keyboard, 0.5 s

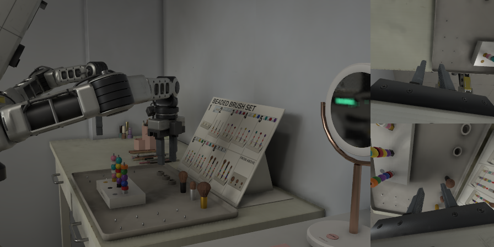R -54 281 1116, 0 100 0, 63 0 77, 40. L -301 240 1355, 0 100 0, 24 0 -97, 30. Base. Camera 1147, 0 16 99, 100 0 0

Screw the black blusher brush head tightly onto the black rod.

R> d40 f22 w22 q52
